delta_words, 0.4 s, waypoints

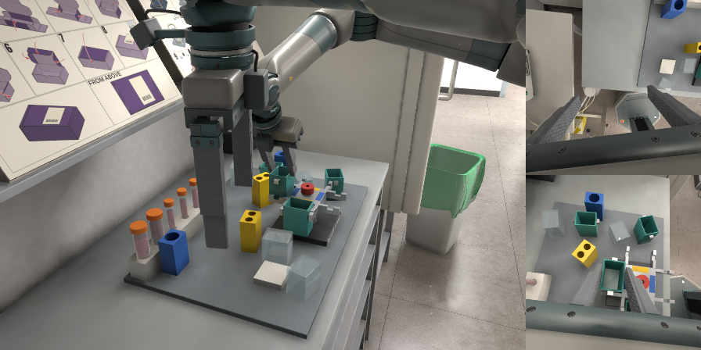R 36 428 884, 20 86 47, 92 0 -40, 43. L -43 253 429, 0 100 0, 16 0 99, 128. Base. Camera 1484, -1 45 89, 100 2 0

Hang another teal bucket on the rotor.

R left 3 down 32 near 4 tipaway 2 tipright 1 close 8 L left 1 down 1 tipaway 0 B500500500
